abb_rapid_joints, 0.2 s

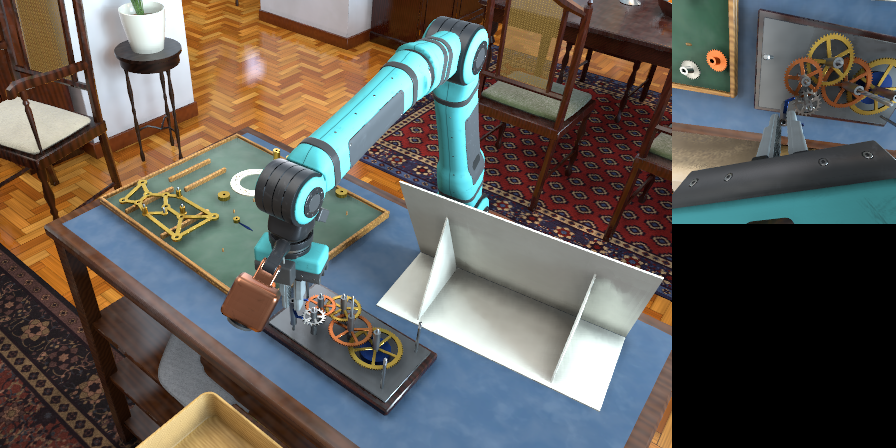R joints 0 19 81 0 80 -17, 847 5 95, 0 1 -100, -29 96 1, 10. Base. Camera 1415 454 820, -66 -43 -61, -56 83 3
MoveAbsJ [-0.3,18.7,80.7,0.4,80.2,-16.9], vmax, fine, tool0;
g_MoveTo 10.3;
Set_base [0.0,0.0,0.0];

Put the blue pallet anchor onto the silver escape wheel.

MoveAbsJ [-0.2,18.8,81.6,0.2,79.2,-16.9], vmax, fine, tool0;
g_MoveTo 0.5;
Set_base [0.0,0.2,0.0];
